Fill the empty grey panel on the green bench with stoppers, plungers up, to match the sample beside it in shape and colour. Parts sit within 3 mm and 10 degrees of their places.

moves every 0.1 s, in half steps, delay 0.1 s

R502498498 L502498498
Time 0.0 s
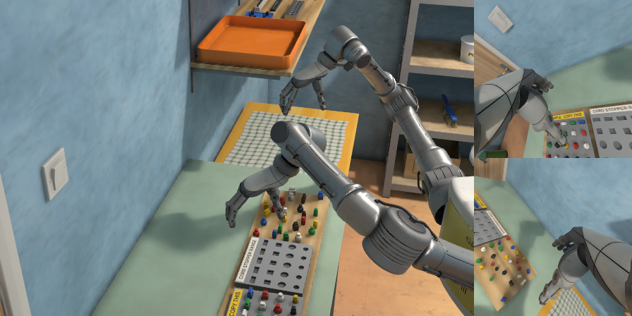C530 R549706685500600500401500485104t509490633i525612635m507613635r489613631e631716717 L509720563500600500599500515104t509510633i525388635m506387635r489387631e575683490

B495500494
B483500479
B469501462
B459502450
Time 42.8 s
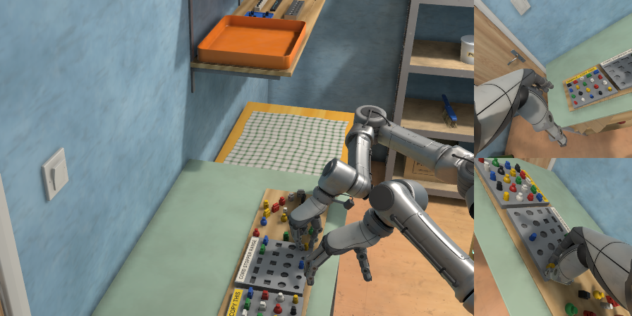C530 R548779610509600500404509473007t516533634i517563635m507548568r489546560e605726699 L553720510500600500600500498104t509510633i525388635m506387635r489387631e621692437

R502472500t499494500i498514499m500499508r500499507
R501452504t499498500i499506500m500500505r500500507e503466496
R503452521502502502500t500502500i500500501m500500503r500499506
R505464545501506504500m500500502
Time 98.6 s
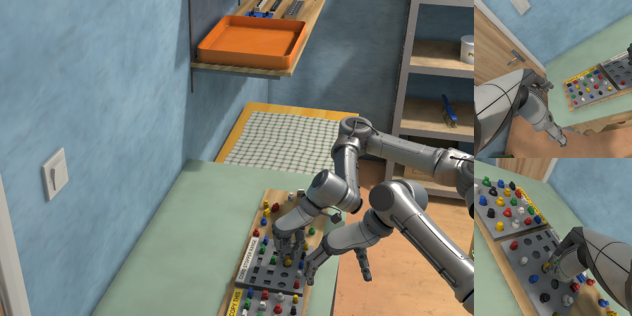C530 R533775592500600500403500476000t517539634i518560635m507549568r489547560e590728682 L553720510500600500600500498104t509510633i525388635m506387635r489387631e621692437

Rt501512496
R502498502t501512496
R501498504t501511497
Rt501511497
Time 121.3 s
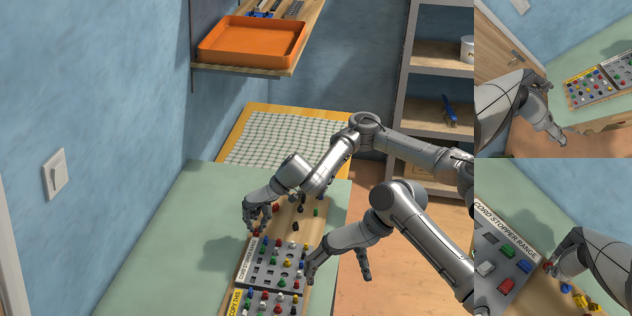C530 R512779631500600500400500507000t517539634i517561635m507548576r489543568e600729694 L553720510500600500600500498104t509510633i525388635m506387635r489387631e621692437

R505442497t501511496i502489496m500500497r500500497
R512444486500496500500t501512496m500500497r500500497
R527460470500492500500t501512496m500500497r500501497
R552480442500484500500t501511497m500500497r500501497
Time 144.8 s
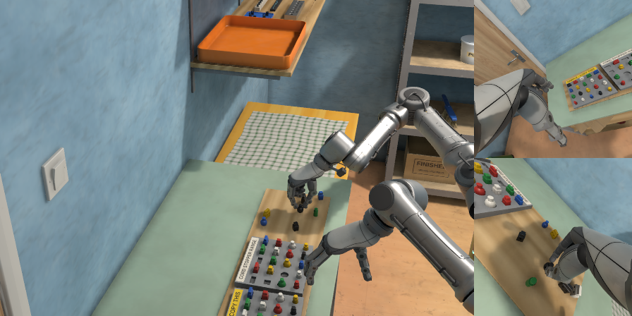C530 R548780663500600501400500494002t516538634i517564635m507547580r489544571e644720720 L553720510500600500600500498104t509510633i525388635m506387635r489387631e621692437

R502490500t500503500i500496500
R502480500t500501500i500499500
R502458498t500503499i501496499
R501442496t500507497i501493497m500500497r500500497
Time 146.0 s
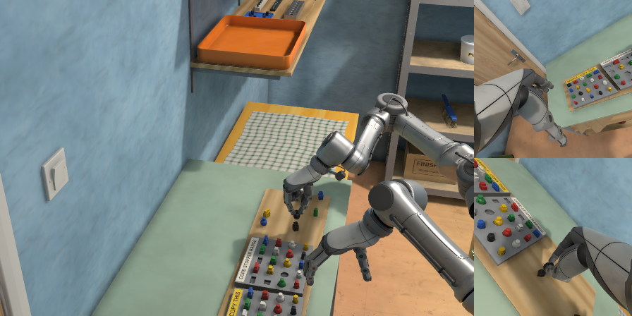C530 R541768631501600501401501489000t517539634i518561635m507547572r489545563e617723708 L553720510500600500600500498104t509510633i525388635m506387635r489387631e621691437

R476500385500494502500t501511497m500500497r500501497
R476502385t501510497m500500497
R476502385500496500500
R476504385500494500500t501510497m500501498r500501500
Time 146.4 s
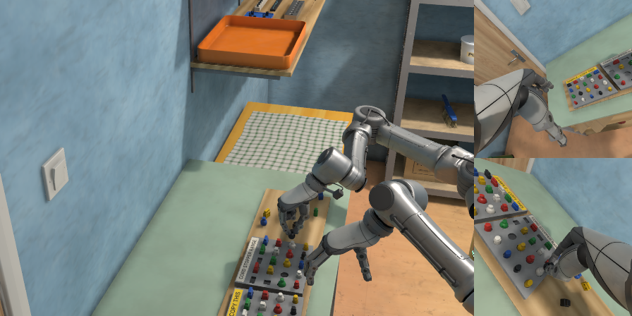C530 R536769607501600501401501486000t517540634i518561635m507547569r489546560e598726692 L553720510500600500600500498104t509510633i525388635m506387635r489387631e621692437

R476504387500494502500
R479504391498494502500e438512409
R485504417e457504430
R490508450
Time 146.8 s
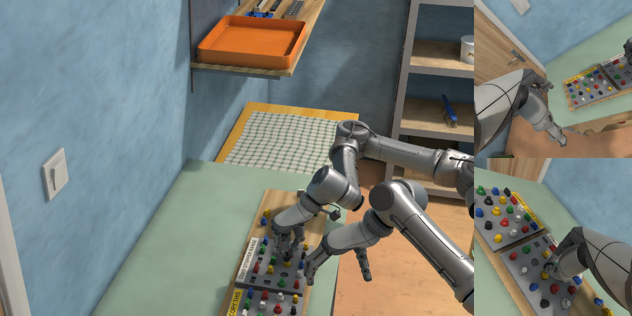C530 R532770587501600501402501482000t517540634i518561635m507548568r489547561e587728678 L553720510500600500600500498104t509510633i525388635m506387635r489387631e621692437

R495520479
R501532496
R502526502
hold
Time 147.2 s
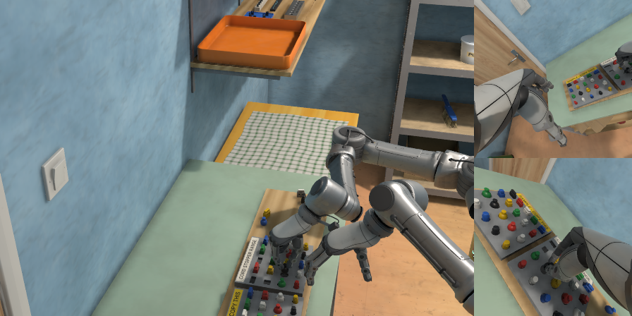C530 R530775582500600500402500482000t517540634i518561635m507548568r489547561e584731672 L553720510500600500600500498104t509510633i525388635m506387635r489387631e621692437

hold
R504498503
hold
R502502500504500503500
R502504500507500505500
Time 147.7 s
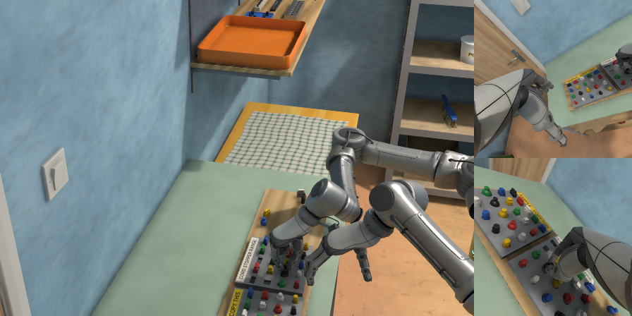C530 R531775582500600500402500482000t517540634i518561635m507548568r489547561e584732672 L553720510500600500600500498104t509510633i525388635m506387635r489387631e621692437

R504506499505500505500
R504510501
R502512502
R502510502
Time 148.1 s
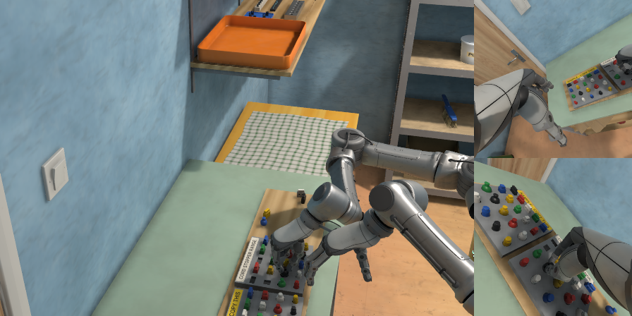C530 R531778582498600503402498482000t517540634i518561635m507548568r489547561e583733671 L553720510500600500600500498104t509510633i525388635m506387635r489387631e621692437

hold
hold
hold
R502502502t501505499i501495499
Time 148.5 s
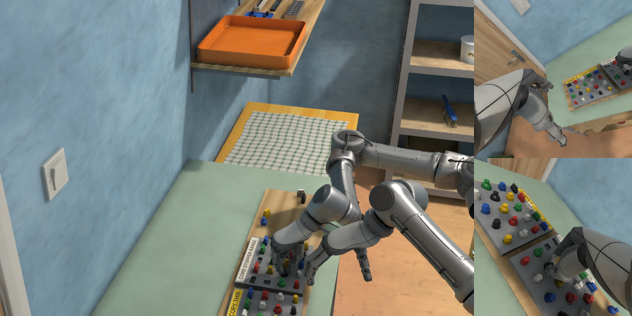C530 R531778582497600503402498482000t517540634i518561635m507548568r489547561e583733671 L553720510500600500600500498104t509510633i525388635m506387635r489387631e621692437

Rt500499500i500500501
Ri500501500
R502504502t500499500
Rt500499500i500501499
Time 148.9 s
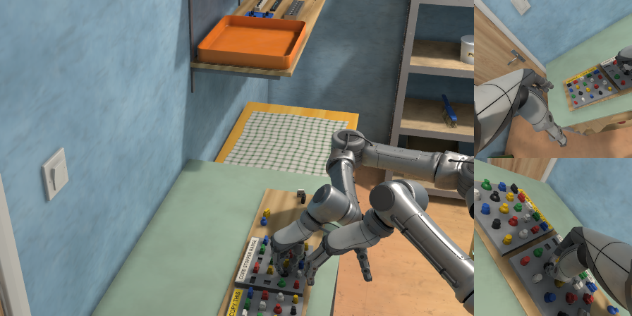C530 R531778582497600503402498482001t516538634i518562635m507548568r489547561e583733671 L553720510500600500600500498104t509510633i525388635m506387635r489387631e621692437

Rt500499500i500502500
R502500502t499495500i499506500m500500501
R502492502t498489500i498511500m500500502r500498505
R502472500t498488500i498513500m500499507r500497507
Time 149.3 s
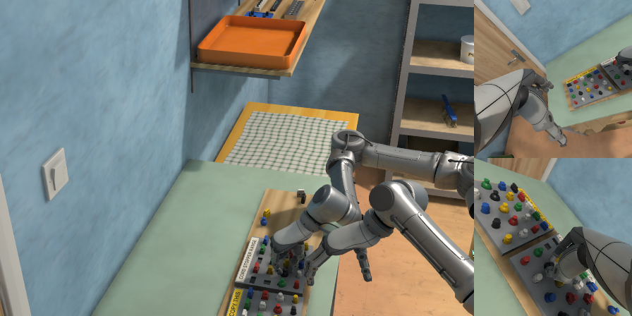C530 R531778582498600503402498482009t516533634i517568635m507548568r489546562e583733671 L553720510500600500600500498104t509510633i525388635m506387635r489387631e621692437

R504452503t499493500i499507501m500499505r500497507
R511456522t500499500i500501501m500499508r500499506
R519470546i500498500
R529484580m499500505e543482570
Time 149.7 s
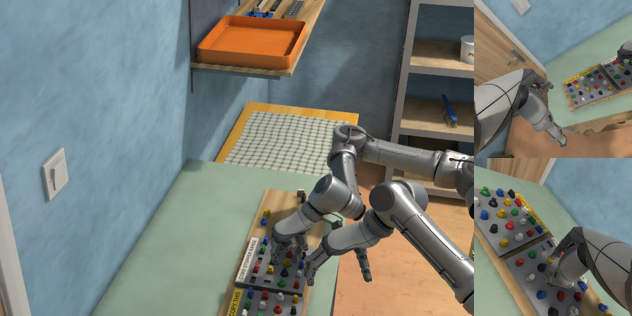C530 R532771586497600503402498482017t515527634i516575636m507547577r489543570e586729675 L553720510500600500600500498104t509510633i525388635m506387635r489387631e621692437

R541494610r500500501
R546498625m500500502
R548498627498502498500
R546500627
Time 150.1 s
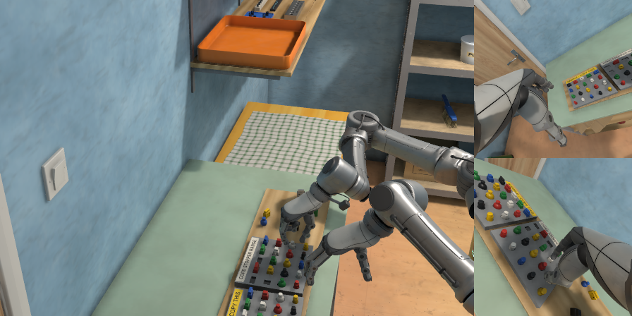C530 R541770610497600503402498482017t515527634i516574635m507546580r489543571e602726696 L553720510500600500600500498104t509510633i525388635m506387635r489387631e621692437

R546500627e613474588
R546500625500500498500
R548498625498500498500
R546498625498502498500
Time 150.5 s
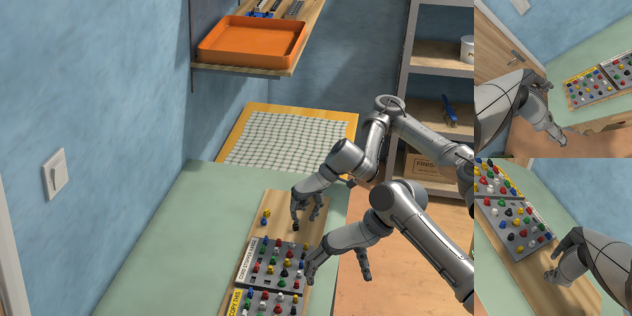C530 R550770636498600502402498483017t515527634i516574635m507546580r489543571e628721714 L553720510500600500600500498104t509510633i525388635m506387635r489387631e621692437

R546500625
R547504623
R547506621498502498500
R545512623
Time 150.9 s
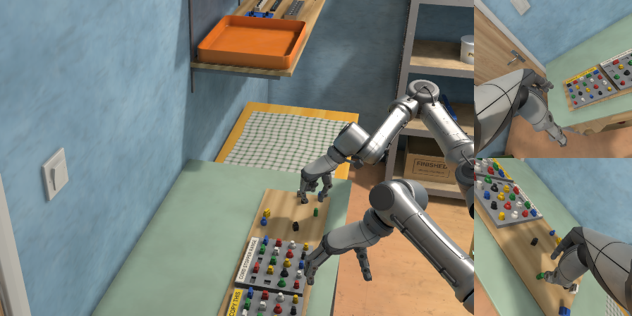C530 R560771663499600501401499484017t515527634i516574635m507546580r489543571e657710720 L553720510500600500600500498104t509510633i525388635m506387635r489387631e621692437

R544520617
R534520589500500498500
R522514552
R508508524
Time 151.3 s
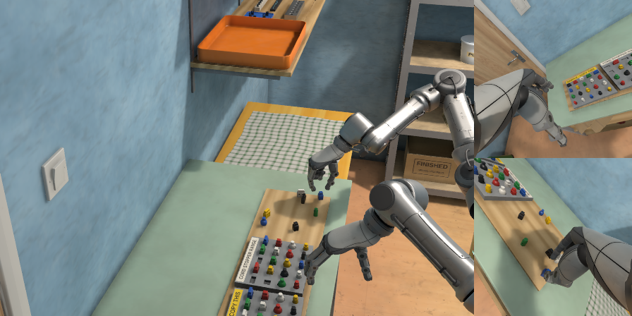C530 R567775682500600500401500484017t515527634i516574635m507546580r489543571e672703719 L553720510500600500600500498104t509510633i525388635m506387635r489387631e621692437

R503502507
hold
hold
hold
R501520496500502500500t500502500i500499500
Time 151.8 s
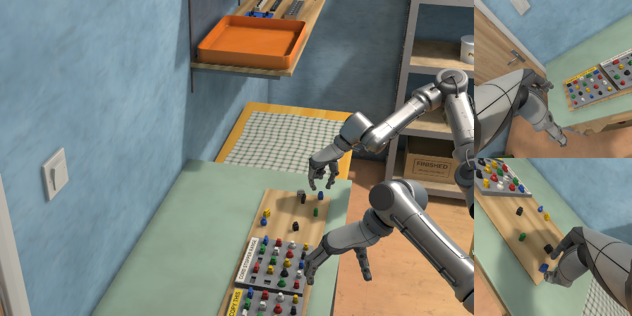C530 R567775683500600500401500484017t515527634i516574635m507546580r489543571e672703719 L553720510500600500600500498104t509510633i525388635m506387635r489387631e621692437

R501538494t501505500i500495500
R501532494
Rt501504500i500495500
Rt501504500i501495500
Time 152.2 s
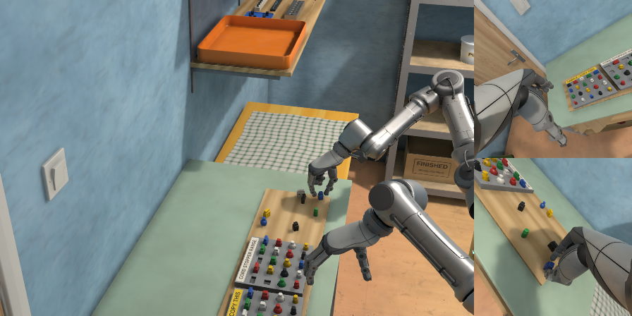C530 R567781682500600500401500485009t516532634i516570635m507546580r489543571e670705720 L553720511500600500600500498104t509510633i525388635m506387635r489387631e621692437

Ri501495500
Rt501504500i501495500
Rt501504500i500495500
R502490500t500501500i500499500
